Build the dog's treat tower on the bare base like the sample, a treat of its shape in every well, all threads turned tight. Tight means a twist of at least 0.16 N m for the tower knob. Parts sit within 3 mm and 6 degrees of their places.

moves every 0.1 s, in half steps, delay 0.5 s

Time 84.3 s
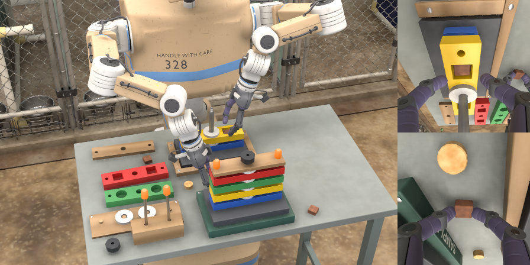C540 R506822580534594499504500600020t500481646i500518646e433740601 L520802619466594491523499403044t500531646i500470647e592720646

L504496464e489502493
L503498476500500500500e493500495
hold
hold
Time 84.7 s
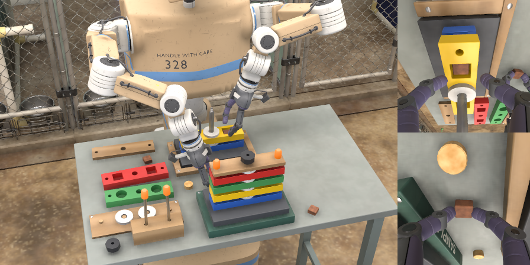C540 R506822580534594499504500600020t500481646i500518646e433740601 L520801618466594492523500403044t500531646i500470647e592720646

hold
L498496502
L498498502
L500508502
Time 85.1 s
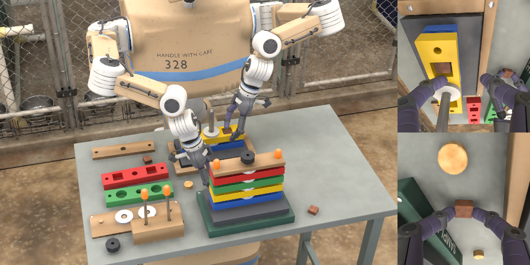C540 R506822580534594499504500600020t500481646i500518646e433740601 L521801611466594492523500403044t500531646i500470647e590720645

L500516500
L500516500
L498512502
L498506504
L500504502
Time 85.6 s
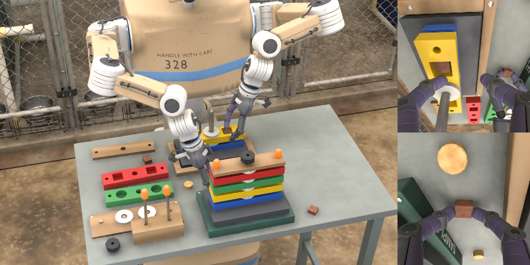C540 R506822580534594499504500600020t500481646i500518646e433740601 L521801611466594492523500403044t500531646i500470647e590720645

L500502502
hold
L502502502
L504502502i500499501
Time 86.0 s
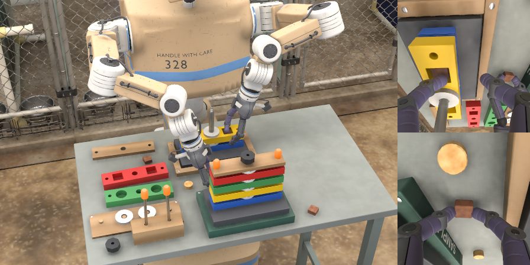C540 R506822580534594499504500600020t500481646i500518646e433740601 L521804611466594492523500403044t500531646i500470647e590722644

hold
L503502504
Li500498501
L502500502
L502498502
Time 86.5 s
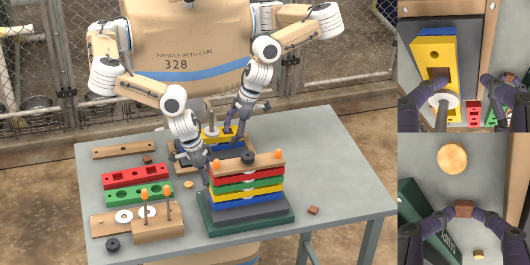C540 R506822580534594499504500600020t500481646i500518646e433740601 L521805611466594492523500403043t500531646i500471646e590723644

L500492502
L499482506i500498501
L497474508
L496480520i500500499
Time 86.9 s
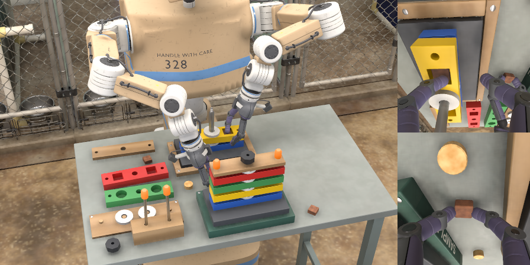C540 R506822580534594499504500600020t500481646i500518646e433740601 L521805611466594492523500403043t500531646i500471646e591723644

L492492531i500501499
L491498539
L491500537
L495500524
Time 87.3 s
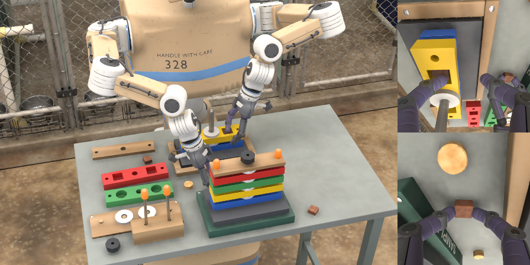C540 R506822580534594499504500600020t500481646i500518646e433740601 L522803611466594492523500403044t500531646i500469647e591722645

hold
hold
L498498502
L498498500
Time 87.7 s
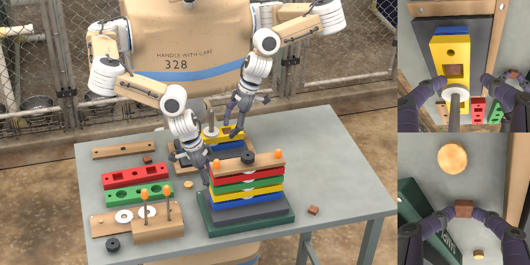C540 R506822580534594499504500600020t500481646i500518646e433740601 L520801617466594492523500403044t500531646i500470646e592720646

L499496488
L501492476
L502494466
L504496464
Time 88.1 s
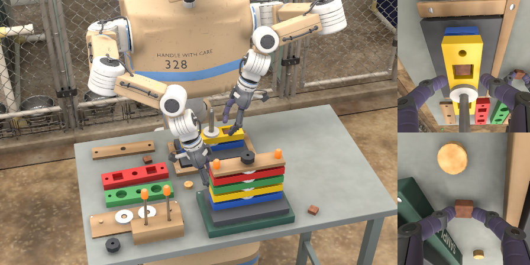C540 R506822580534594499504500600020t500481646i500518646e433740601 L520802619466594492523500403044t500531646i500470646e592720646

L503498476
hold
hold
hold
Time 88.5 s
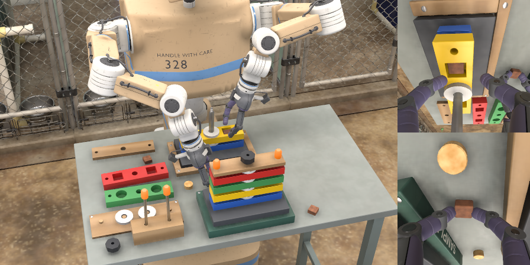C540 R506822580534594499504500600020t500481646i500518646e433740601 L520801616466594492523500403044t500531646i500470646e591720646

hold
L500506502
L500516500
L500518500
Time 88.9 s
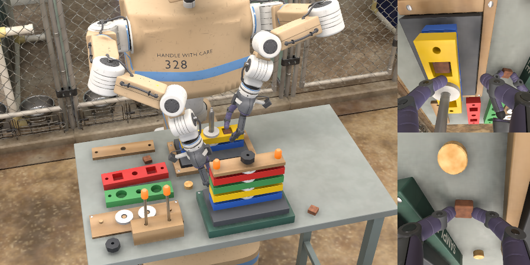C540 R506822580534594499504500600020t500481646i500518646e433740601 L521801611466594492523500403044t500531646i500470646e590721645

L500512500
L500506502
L500504504
hold
L500502502i500499501
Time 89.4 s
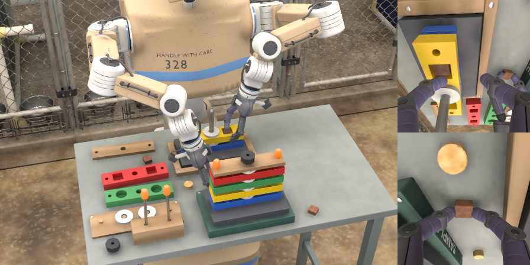C540 R506822580534594499504500600020t500481646i500518646e433740601 L521803611466594492523500403044t500531646i500470646e590723644

L502502502
hold
L504502502
L504502502
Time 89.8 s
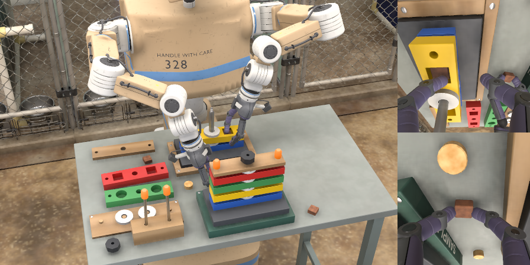C540 R506822580534594499504500600020t500481646i500518646e433740601 L521805611466594492523500403043t500531646i500471646e590723643

L503502504
L502500504i500499502
L502498502i500498502
L500492502
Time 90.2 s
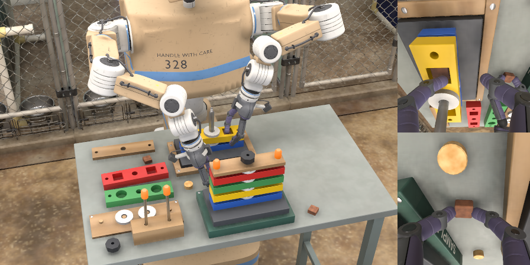C540 R506822580534594499504500600020t500481646i500518646e433740601 L521805611466594492523500403043t500531646i500471646e590723644

L500484504e497486506
L497476510
L496480520i500500499
L492490531i500501499
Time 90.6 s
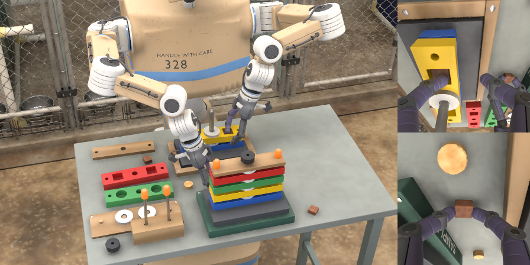C540 R506822580534594499504500600020t500481646i500518646e433740601 L521805611466594492523500403043t500531646i500471647e591723644

L491498537
L491500537
L495500526
hold
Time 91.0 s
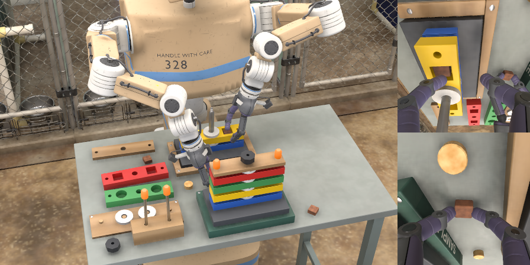C540 R506822580534594499504500600020t500481646i500518646e433740601 L521802612466594492523500403045t500531646i500469648e591721645

hold
hold
R498480504500498500500 L515486508t500512500i500488500
R497462510500496500500 L535474512t500513500i500487500
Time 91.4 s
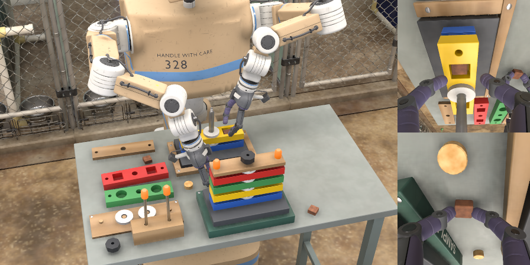C540 R506822580534594499504500600020t500481646i500518646e433740601 L520802619466594492523500403044t500531646i500470647e592720646

R491444523500492500500 L559464515500490502500
R485438539500488500500 L573462515500480502500
R479434558500484500500 L587468514500472502500e571498567
R474438569500484500500 L593478511500468502500e570504573
R471444575502484500500e466460512 L596486509500466504500e566516574
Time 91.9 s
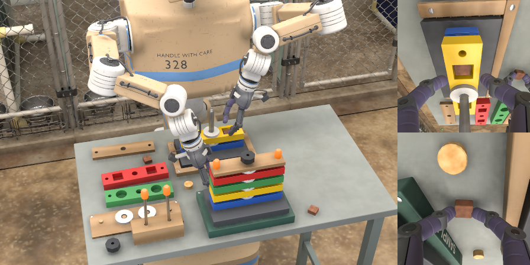C540 R506821580534594499503500600020t500481646i500518646e432739601 L521801620466594492523500403047t500533646i500468647e593720647

R470448579502484500500 L598490508498464502500e561522576
R470462581502484500500 L596490509498464502500e552526573
R470478579502486500500 L594490509498466502500e542528570
R474492565502488500500 L586492506498470502500
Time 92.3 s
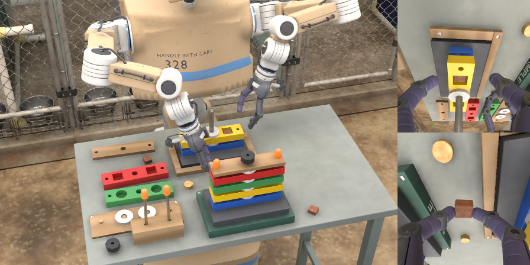C540 R503809587535594501495501600020t500481646i500518646e427731602 L536794622466593487535500406069t500543646i500457647e606718659

R480502550 L574498507498474500500
R488504529502496502500 L552506504500480500500
L532512502500484498500
L514508502500492498500
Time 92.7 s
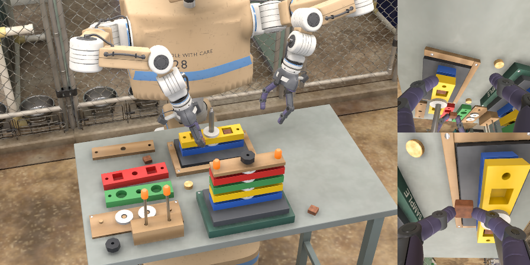C540 R497799603534594505484501599020t500481646i500518646e419724604 L556792624468592478557500418069t500543646i500457647e620723676

hold
hold
hold
hold
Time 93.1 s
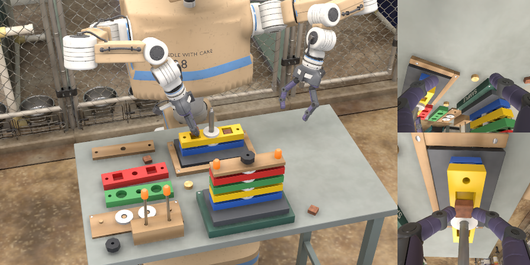C540 R493799614534594507479500598020t500481646i500518646e416723605 L572792625471591471572500430069t500543646i500457647e626729688

hold
hold
hold
R498506502 L496496502
